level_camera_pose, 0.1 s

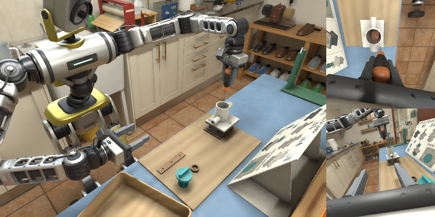R -86 505 549, 73 6 68, 69 -1 -73, 65. L 256 463 813, 0 100 0, -51 0 86, 29. Base. Camera 1494, -1 60 80, 100 1 0
R479626387573506568569499427065 L564616453500600500449500586029 B500500500

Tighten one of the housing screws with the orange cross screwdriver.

L564616453500600500415500553019
